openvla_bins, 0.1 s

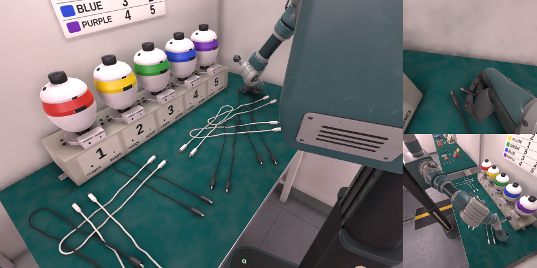R 230 -213 1113, -23 46 86, 82 -38 43, 1, tips 17 35 105, 19 57 106, 6 44 70, -10 40 63, -21 40 56. Base. Camera 538, -3 -78 -62

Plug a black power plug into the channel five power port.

128 119 120 128 128 128 0 128 125 130 128 130 130 128 128 128 128 128 127 128 128 128 128 128 128
